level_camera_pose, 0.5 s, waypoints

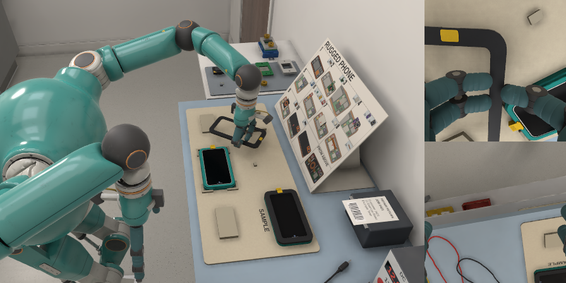R -133 624 430, 0 100 0, 1 0 100, 126, tips 0 -75 146, 12 74 147, -12 74 147. L 87 789 893, -3 100 2, -47 0 -88, 7, tips 0 14 130, 12 -11 130, -12 -11 130. Base. Camera 834, 0 66 75, 100 1 0
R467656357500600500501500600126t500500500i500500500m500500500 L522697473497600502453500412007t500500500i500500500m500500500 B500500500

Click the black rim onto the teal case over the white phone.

L518697472497600499539500408000t500497498i500502500m500503499
